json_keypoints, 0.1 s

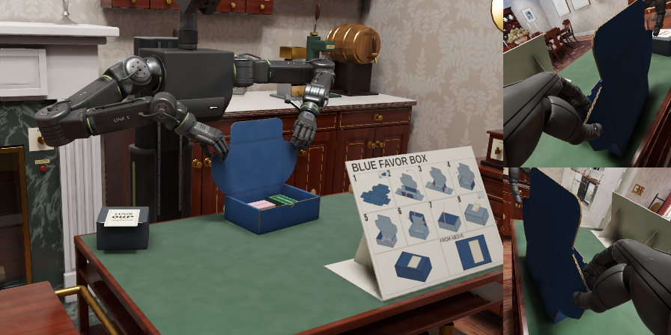R 416 -138 188, -9 41 -91, 78 60 19, 15, tips 13 25 105, 17 53 106, 3 52 106, -11 54 102, -23 59 92. L 414 146 187, -8 -41 -91, -78 59 -19, 15, tips 13 -26 105, 17 -54 106, 3 -54 105, -11 -54 102, -23 -56 92. Base. Camera 1627 -1029 556, -74 62 -26, 63 77 4
{"right": {"points": [426.5, -187.0, 296.5, 401.9, -148.4, 184.2, 429.3, -127.3, 190.9], "thumb": [12.5, 24.8, 104.8], "index": [17.4, 53.2, 105.6], "middle": [3.2, 52.2, 105.7], "ring": [-10.8, 53.9, 102.3], "little": [-22.7, 58.7, 92.1]}, "left": {"points": [424.6, 195.4, 296.3, 400.5, 157.0, 183.8, 428.3, 136.0, 190.5], "thumb": [13.1, -25.5, 104.7], "index": [17.3, -53.7, 105.9], "middle": [3.2, -53.6, 105.1], "ring": [-10.5, -54.4, 102.1], "little": [-23.2, -55.8, 91.8]}, "base": [0.0, 0.0, 0.000]}

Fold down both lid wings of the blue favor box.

{"right": {"points": [428.3, -186.3, 296.2, 407.5, -145.4, 184.7, 427.8, -130.5, 189.3], "thumb": [12.5, 29.8, 104.8], "index": [17.4, 47.2, 105.6], "middle": [3.2, 46.2, 105.7], "ring": [-10.8, 47.9, 102.3], "little": [-22.7, 53.7, 92.1]}, "left": {"points": [426.4, 194.8, 296.0, 404.9, 154.9, 183.9, 428.1, 138.4, 189.1], "thumb": [12.1, -30.5, 103.7], "index": [17.3, -54.0, 105.8], "middle": [3.2, -48.6, 105.1], "ring": [-10.5, -49.4, 102.1], "little": [-23.2, -50.8, 91.8]}, "base": [0.0, -0.1, 0.000]}
